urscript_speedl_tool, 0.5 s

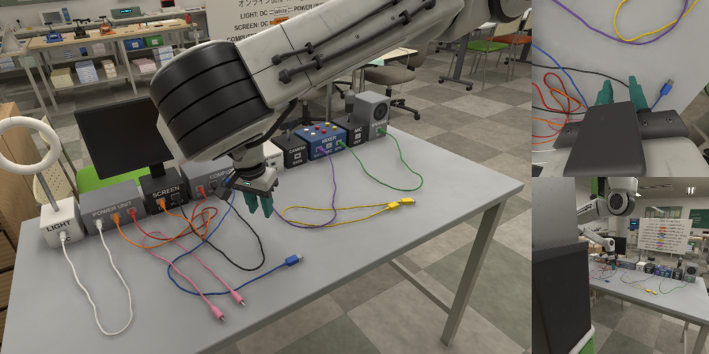R -46 488 643, 9 98 18, 87 1 -49, 31. Base. Camera 1371, -4 53 85, 100 7 0

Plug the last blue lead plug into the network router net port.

speedl(in_tool([-0.100, 0.162, 0.013, -0.20, 0.01, 0.92]), a=5)
rq_move(171)
set_base([0.000, 0.000, 0.000])
